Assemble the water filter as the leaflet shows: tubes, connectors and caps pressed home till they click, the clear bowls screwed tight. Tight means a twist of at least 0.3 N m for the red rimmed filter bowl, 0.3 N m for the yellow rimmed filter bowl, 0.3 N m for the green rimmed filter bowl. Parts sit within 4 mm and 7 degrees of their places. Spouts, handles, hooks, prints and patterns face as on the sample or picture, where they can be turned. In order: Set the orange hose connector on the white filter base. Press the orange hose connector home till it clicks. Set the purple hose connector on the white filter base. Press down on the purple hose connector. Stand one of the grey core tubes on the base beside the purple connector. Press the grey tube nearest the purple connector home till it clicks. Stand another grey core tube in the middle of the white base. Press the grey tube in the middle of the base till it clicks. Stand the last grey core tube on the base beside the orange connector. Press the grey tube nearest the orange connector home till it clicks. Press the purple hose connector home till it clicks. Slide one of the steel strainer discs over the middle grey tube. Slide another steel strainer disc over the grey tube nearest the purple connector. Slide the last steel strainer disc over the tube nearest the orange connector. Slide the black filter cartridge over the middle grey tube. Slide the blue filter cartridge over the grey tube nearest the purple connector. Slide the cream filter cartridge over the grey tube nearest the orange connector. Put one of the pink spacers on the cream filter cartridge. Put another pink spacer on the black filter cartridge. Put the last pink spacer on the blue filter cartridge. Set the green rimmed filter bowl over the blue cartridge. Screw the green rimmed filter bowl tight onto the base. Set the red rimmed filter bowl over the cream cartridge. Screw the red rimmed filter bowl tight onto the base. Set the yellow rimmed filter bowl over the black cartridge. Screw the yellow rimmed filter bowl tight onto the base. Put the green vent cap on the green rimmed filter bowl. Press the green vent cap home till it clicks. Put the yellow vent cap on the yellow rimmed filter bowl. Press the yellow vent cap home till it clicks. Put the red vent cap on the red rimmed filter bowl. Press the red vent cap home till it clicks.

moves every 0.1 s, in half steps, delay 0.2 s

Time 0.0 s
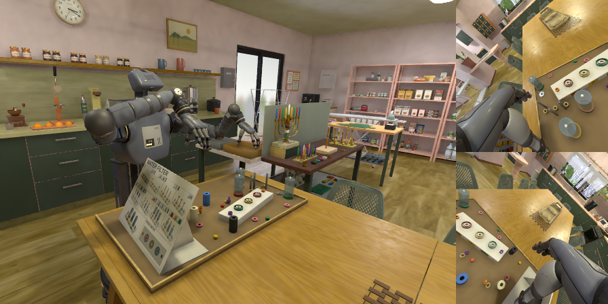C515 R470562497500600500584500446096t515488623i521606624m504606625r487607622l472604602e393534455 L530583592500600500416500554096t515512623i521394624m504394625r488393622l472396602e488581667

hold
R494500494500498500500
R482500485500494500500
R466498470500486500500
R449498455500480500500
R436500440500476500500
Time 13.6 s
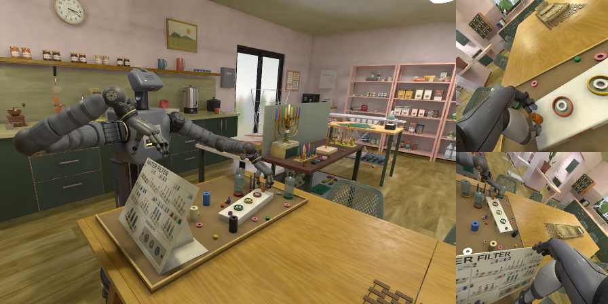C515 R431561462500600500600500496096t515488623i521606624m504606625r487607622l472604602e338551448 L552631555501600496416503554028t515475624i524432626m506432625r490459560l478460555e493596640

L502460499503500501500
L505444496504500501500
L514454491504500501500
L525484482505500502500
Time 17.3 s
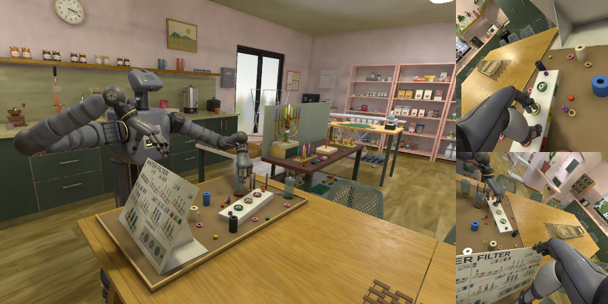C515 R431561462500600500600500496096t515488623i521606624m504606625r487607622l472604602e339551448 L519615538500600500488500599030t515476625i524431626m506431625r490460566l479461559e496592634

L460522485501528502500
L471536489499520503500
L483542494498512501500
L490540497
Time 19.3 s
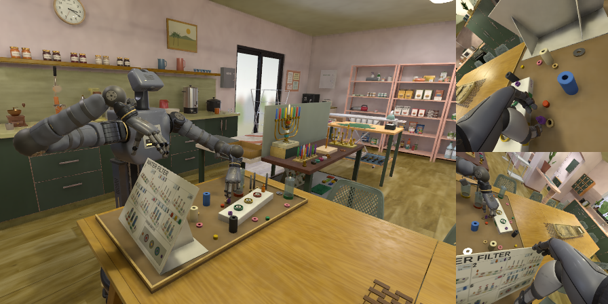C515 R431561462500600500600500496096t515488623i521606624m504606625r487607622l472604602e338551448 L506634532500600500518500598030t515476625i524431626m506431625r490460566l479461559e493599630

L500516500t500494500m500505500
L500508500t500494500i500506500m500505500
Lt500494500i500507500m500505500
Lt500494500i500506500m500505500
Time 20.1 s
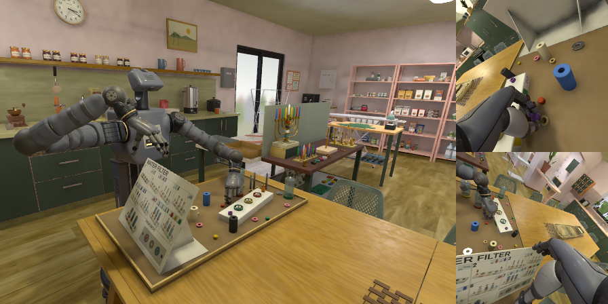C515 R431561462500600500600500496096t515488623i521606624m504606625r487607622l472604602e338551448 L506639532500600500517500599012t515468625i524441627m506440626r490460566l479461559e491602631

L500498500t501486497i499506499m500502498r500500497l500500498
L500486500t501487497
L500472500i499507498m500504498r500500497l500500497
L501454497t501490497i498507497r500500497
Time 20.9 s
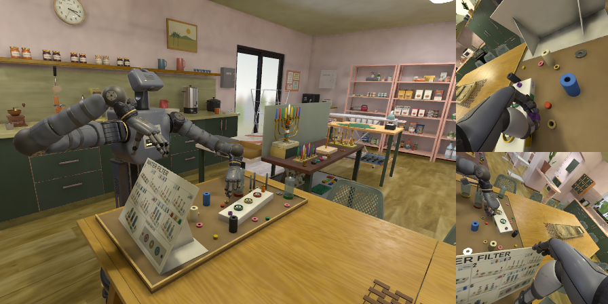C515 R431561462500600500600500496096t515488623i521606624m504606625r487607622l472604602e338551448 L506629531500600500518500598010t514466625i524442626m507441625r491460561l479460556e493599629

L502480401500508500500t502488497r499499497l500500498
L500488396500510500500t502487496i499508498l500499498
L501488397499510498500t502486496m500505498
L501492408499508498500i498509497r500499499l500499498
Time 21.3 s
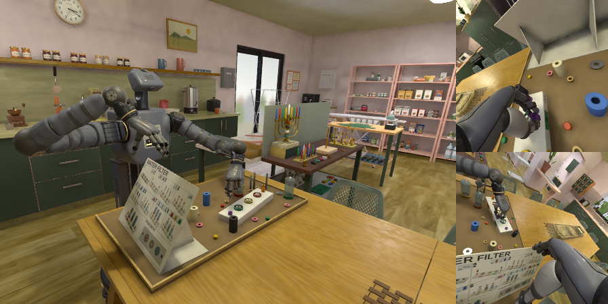C515 R431561462500600500600500496096t515488623i521606624m504606625r487607622l472604602e338551448 L506623515500600500523500597010t515466625i524442626m506441625r491460558l479460553e495594612

L502498423499506498500t502487496r500498499
L500510449499504498500
L501520474
L502520493
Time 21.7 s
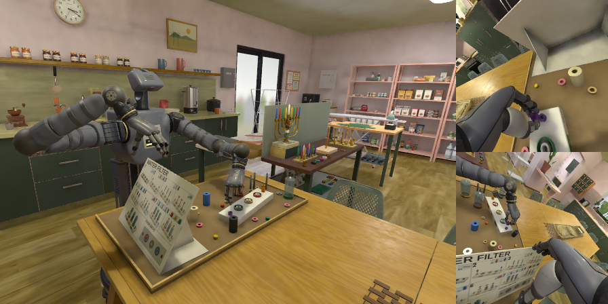C515 R431561462500600500600500496096t515488623i521606624m504606625r487607622l472604602e338551448 L507621494500600500529500596010t515466625i525442626m506441625r490458556l478458551e492589591

L500514500498500501500
L500506500
hold
hold
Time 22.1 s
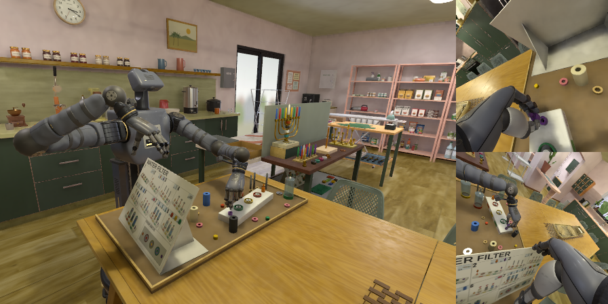C515 R431561462500600500600500496096t515488623i521606624m504606625r487607622l472604602e338551448 L507625492500600500530500595010t515466625i525442626m506441625r490458556l478458551e490589588

hold
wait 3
L501504502498500501500
L501506504495502504500
L502508506494502506500
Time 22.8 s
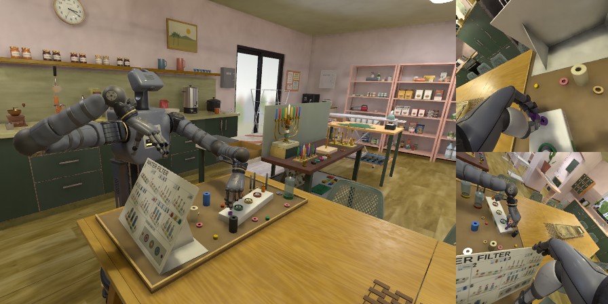C515 R431561462500600500600500496096t515488623i521606624m504606625r487607622l472604602e338551448 L507625492500600500530500595010t515466625i525442626m506441625r490458556l478458551e490589588

L502508506494500506500
L501508502
L500508500
L498510501
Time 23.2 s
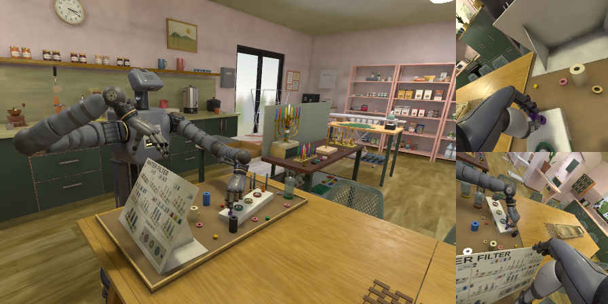C515 R431561462500600500600500496096t515488623i521606624m504606625r487607622l472604602e338551448 L507627493496600496530505595010t515466625i525442626m506441625r490458556l478458551e490591589

L498512501
L500514500
L500516500
hold
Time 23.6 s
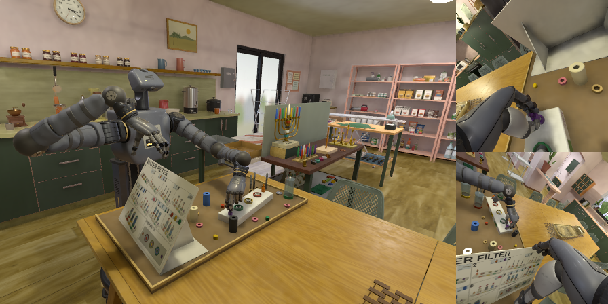C515 R431561462500600500600500496096t515488623i521606624m504606625r487607622l472604602e338551448 L507629493496600495530506595010t515466625i525442626m506441625r490458556l478458551e490592590

hold
hold
Lt502490497i498507498m500504498
Lt501497499i499502499m500501499
Lt500501500i500499500m500499500
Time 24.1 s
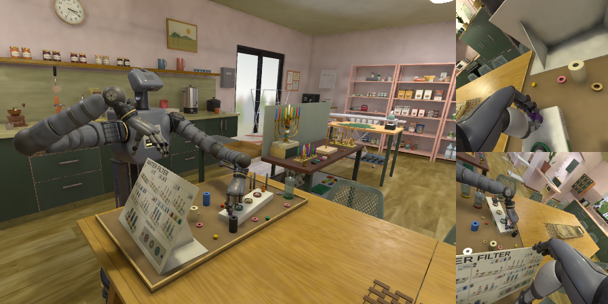C515 R431561462500600500600500496096t515488623i521606624m504606625r487607622l472604602e338551448 L507631493496600496530506595009t515466625i525442626m506441625r490458556l478458551e489593590

Lt500502500i500498500m500498500
Lt500503500i500497500m500497500
Lt500504500i500496500m500496500
Lt500507500i500490499m500491500r500500503l500502504
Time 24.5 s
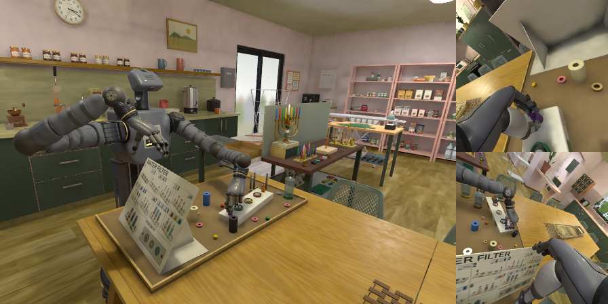C515 R431561462500600500600500496096t515488623i521606624m504606625r487607622l472604602e338551448 L507631493496600496530506595012t515467625i525440626m506440625r490458556l478458551e489593590

L500500500i499493499m500493500r500501504l500501503
Lm500497500r500500505l501502506
Lr500501504l500500503
L500498500r500500503l500500503
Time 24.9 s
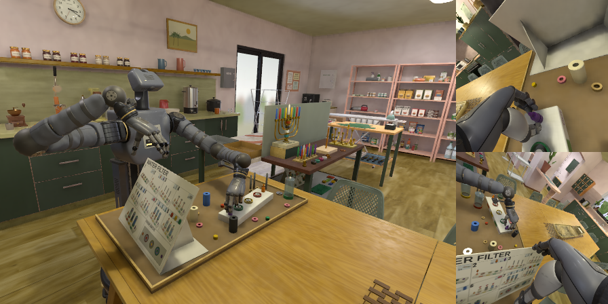C515 R431561462500600500600500496096t515488623i521606624m504606625r487607622l472604602e338551448 L507631493496600496530505595027t515474625i524432626m506432625r490458559l478460553e489593590

L500486500t500500499i500501500r500500502l500500502
L499470498501500497500r500500502
L499452496503500497500r500500502e513470495
L495444491505500496500l500500501
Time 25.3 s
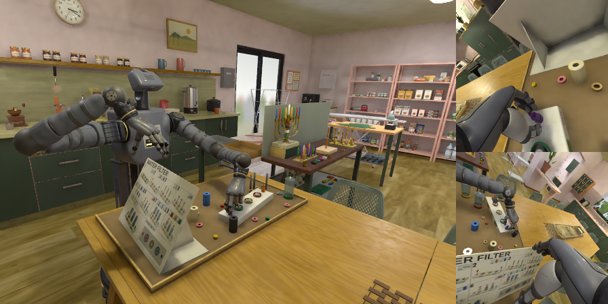C515 R431561462500600500600500496096t515488623i521606624m504606625r487607622l472604602e338551448 L507631493496600496530505595029t515475625i524431625m506432625r490459563l478460557e489593590

L491464476505500496500r500501501
L486496462505500496500r500501501
L490520474
L497526492501500497500l501501501
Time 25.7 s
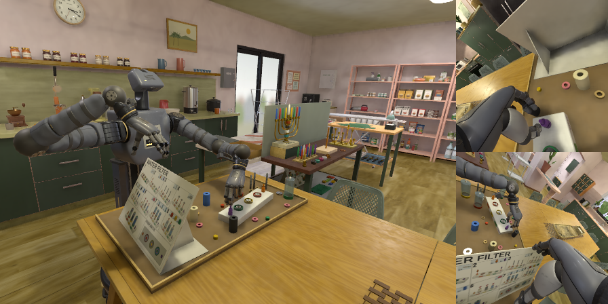C515 R431561462500600500600500496096t515488623i521606624m504606625r487607622l472604602e338551448 L506621492499600498530503595028t515475624i524432625m506432625r490458565l478460558e491586586

L500528506
L501526508r500500501
L502538506t500501501
L504544505
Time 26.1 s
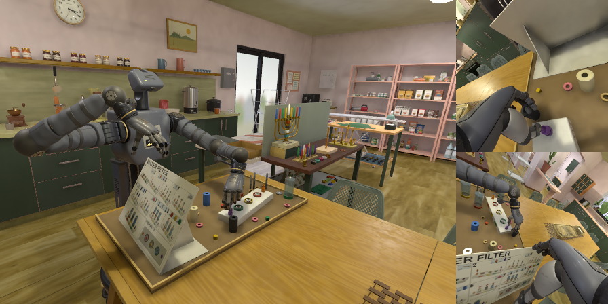C515 R431561462500600500600500496096t515488623i521606624m504606625r487607622l472604602e338551448 L505624487501600500530500595027t515474624i524432625m506432625r490459566l479461559e489587583

L504544505t500504502
Lt500506503
Lt500507503
Lt500509503
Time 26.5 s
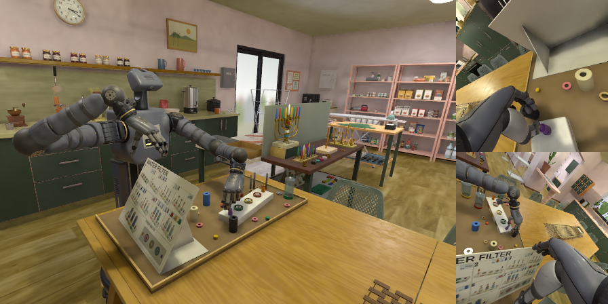C515 R430561462500600499600500496096t515488623i521606624m504606625r487607622l472604602e338551448 L504624488502600499530500595023t515470622i524432625m506432625r490460566l479461560e489587583

Lt500510503
R507496495 L506540504t500511503
R509486495e498484501 L506530504t500511503e496502508
R509476495e498470501 L506516504t500511503e496488508
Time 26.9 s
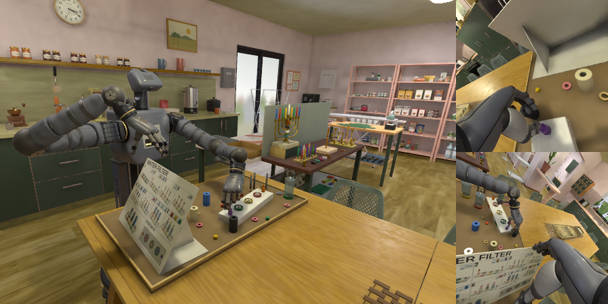C515 R430561462500600499600500496096t515488623i521606624m504606625r487607622l472604602e338551448 L504624488502600499530500595023t515470623i524432625m506432625r490460566l479461560e489587583

R505466496e496460501 L504500505t500510502e496478508
R502458499e498458501 L502480506t500506501e498470507
R501446502e502452499 L501454502t500503500e501458504
R499444503e504452499 L500442500t500496499e503452501
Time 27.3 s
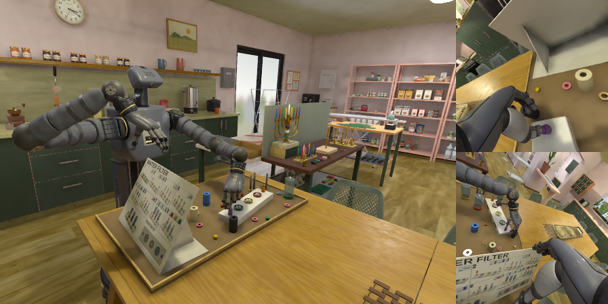C515 R431556461500600500600500496096t515488623i521606624m504606625r487607622l472604602e338546448 L505624488501600501530499595032t515479626i524432625m506432625r490460566l479461560e488583583

R498452501e502456499 L498450501t500493498e500454500
R500456500e500456500 L500454500e500456500
R502456499e500456500 L500456500e500456500
R500456500e498456501 L500454500e500454500
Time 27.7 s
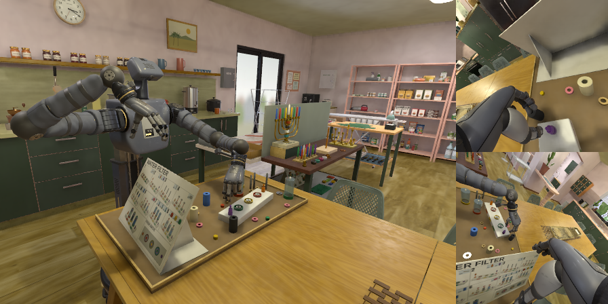C515 R431544462500600500600500495096t515488623i521606624m504606625r487607622l472604602e339536448 L505613488501600500530500595031t515478625i524432625m506432625r490460566l479461560e489574584

R501456502e498456501 L501456502e500454500
R499456503e498454501 L501456502e499454498
R500454500e498454501 L500454500e499454498
R500454500e498454501 L500454500e499454498
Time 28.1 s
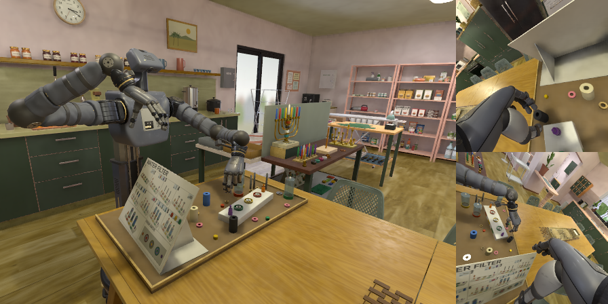C515 R431535462500600500600500496096t515488623i521606624m504606625r487607622l472604602e339526448 L505604488500600500530500595028t515475624i524432625m506432625r490460566l479461560e489564584

R500454500e500454500 L500454500e500454500
R501456502e498456501 L500456500e500454500
R500456500e498456501 L500456500e500456500
R500458500e498458501 L500458500e500458500
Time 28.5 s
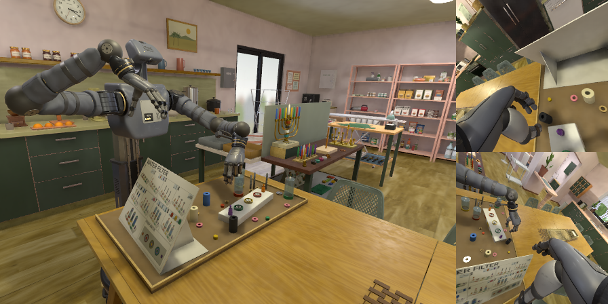C515 R431525462500600500600500496096t515488623i521606624m504606625r487607622l472604602e339516448 L505594488500600500530500595028t515475624i524432625m506432625r490460566l479461560e489554584

R500458500e498460501 L498458501e500458500
R500458500e498458501 L500458500e500456500
R501460502e496458501 L501460502e499458498
R501468502e494460502 L501468502e497462499
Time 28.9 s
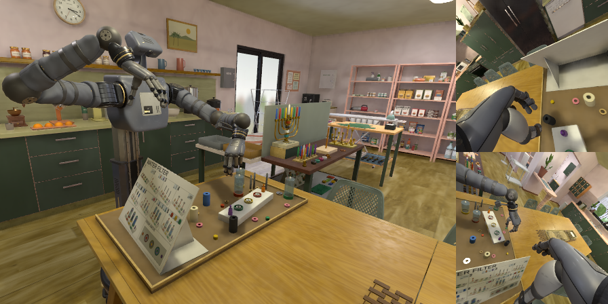C515 R431516461500600500600500496096t515488623i521606624m504606625r487607622l472604602e339507448 L505585488500600500530500595028t515475624i524432625m506432625r490460566l479461560e489545584

R500478500e494472502 L498478501e499472498
hold
hold
hold
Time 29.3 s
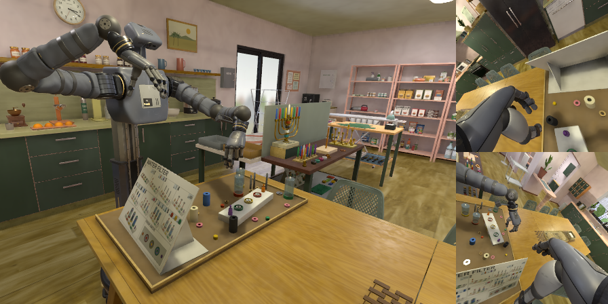C515 R431509462500600500600500496096t515488623i521606624m504606625r487607622l472604602e338498448 L505578488500600500530500595028t515475624i524432625m506432625r490460566l479461560e488537584

hold
hold
R499498503 L505502513500498500500t500498500i500501500m500501500
L510510526500494500500t500495499i500502499m500502499r500500499
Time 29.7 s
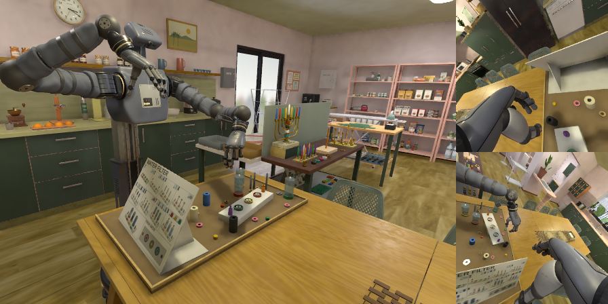C515 R431509461500600500600500496096t515488623i521606624m504606625r487607622l472604602e338498448 L505578488500600500530500595028t515475624i524432625m506432625r490460566l479461560e488537584

L519520546500490500500t500498500i500501500m500501500r500501500
L525524561500486500500t500494498i500503499m500503499r500500499l500500499
L531532578500482500500t500501501i500500501m500500501r499500500l500499500
L535536589501480502500t500496500i500501500m500502500r500500499l500500499
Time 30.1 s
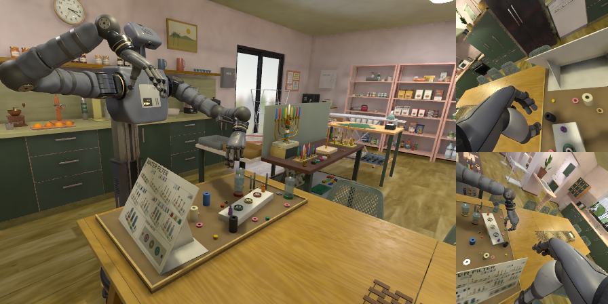C515 R431509461500600500600500496096t515488623i521606624m504606625r487607622l472604602e338498448 L506579492501600500528500596024t515472624i524434625m506433625r490460566l479461560e490540590

L537538595501480502500t500503501i500499501m500499501r500500501l500500501
L536538593500480500500
L536540593500480500500
L536540593500480500500
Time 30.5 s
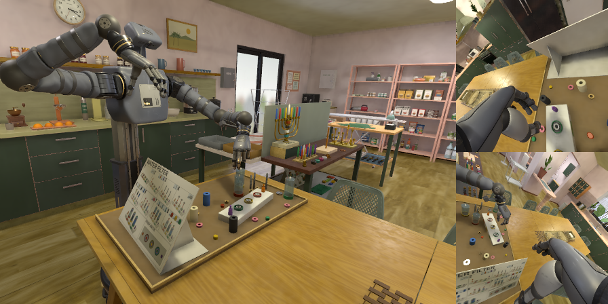C515 R431509462500600500600500496096t515488623i521606624m504606625r487607622l472604602e338498448 L514587511500600500513500599020t515470624i524434625m506435625r490460566l479461559e492547609

L538538593500478500500e493506586
L536538593500478500500
L536540593501480502500
L536540593501480502500
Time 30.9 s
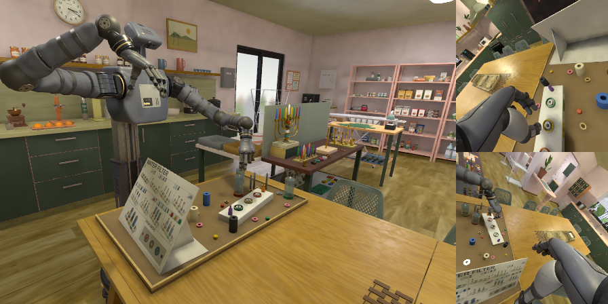C515 R431509462500600500600500496096t515488623i521606624m504606625r487607622l472604602e338498448 L520595529500600500499500600024t515473624i524434626m506434626r490460567l478461560e491550628

L538538593500478500500
L536538593500478500500
L534536588500480500500
L530532576500484500500
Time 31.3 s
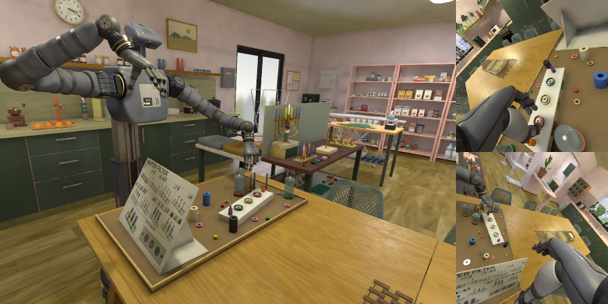C515 R431509462500600500600500496096t515488623i521606624m504606625r487607622l472604602e338498448 L529604551500600500481500598024t515473624i524434626m506434626r490460567l478461560e487551644

L524526559502488499500
L518518543502490499500
L510510526500494500500
L505506515500496500500
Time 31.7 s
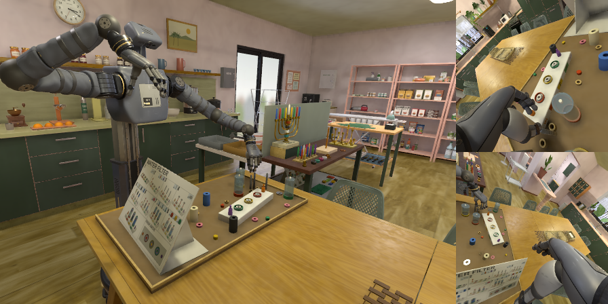C515 R431509462500600500600500496096t515488623i521606624m504606625r487607622l472604602e338498448 L536611568500600500469500595024t515473624i524434626m506434626r490460567l478461560e484550654

hold
hold
L500500500
hold
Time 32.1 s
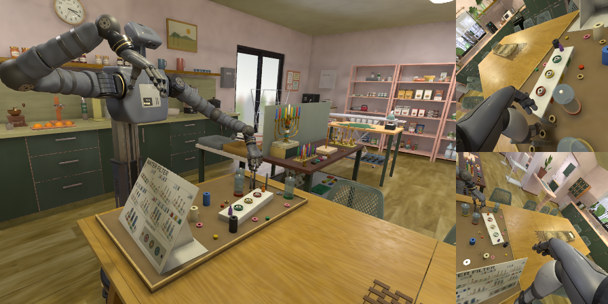C515 R431509462500600500600500496096t515488623i521606624m504606625r487607622l472604602e338498448 L537613572500600500466500594024t515473624i524434626m506434626r490460567l478461560e483550656

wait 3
L500512500
L497526499
L497542499
L500548500
L500542500
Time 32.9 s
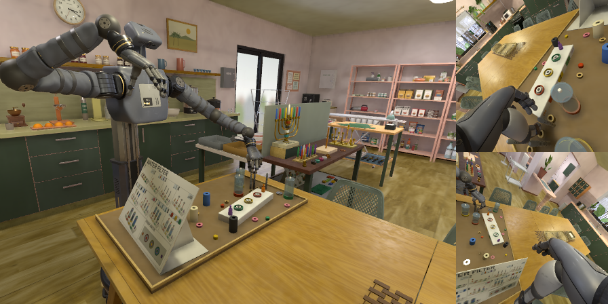C515 R431509462500600500600500496096t515488623i521606624m504606625r487607622l472604602e338498448 L537616572500600500466500594024t515473624i524434626m506434626r490460567l478461560e482551655

L498530501t500496500i500505500m500505500
L500516500t500495500i500506500
L500508500t500495500i500506500m500506500
Lt500496500i500507500m500506500
